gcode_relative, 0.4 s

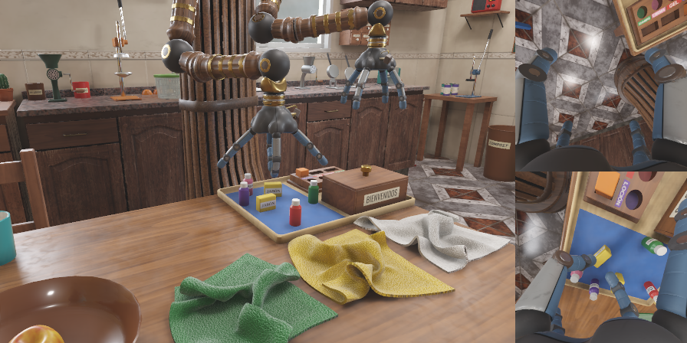R 523 -368 90, 0 0 -100, 74 -67 0, 32, tips 0 -26 179, 146 0 158, 0 26 179, -146 0 157. L 580 92 243, 0 0 -100, 0 -100 0, 195, tips 0 110 179, 110 0 179, 0 -110 179, -110 0 179. Base. Camera 1151 -1104 389, -65 70 -30, 73 68 0

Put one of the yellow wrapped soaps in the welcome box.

T1 G91 G1 X-0.3 Y-1.0 Z-17.7 A0.0 B0.0 C0.0 S32.5
